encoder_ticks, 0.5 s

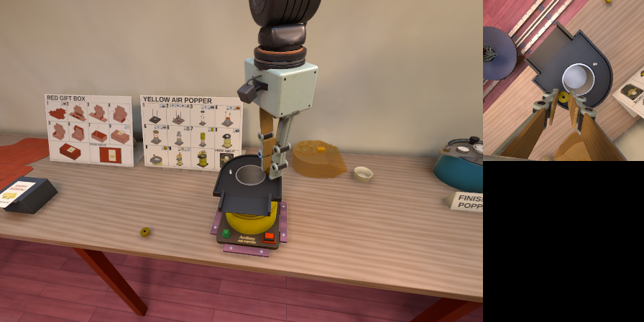R joints -30 28 112 0 40 -96, 620 346 202, 0 0 -100, 80 60 0, 24. Torso joints 52. Base. Camera 202 349 545, 77 13 -62, 14 -99 -3
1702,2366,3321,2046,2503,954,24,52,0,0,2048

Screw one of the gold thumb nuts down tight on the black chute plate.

1701,2368,3318,2043,2506,1426,0,52,0,0,2048
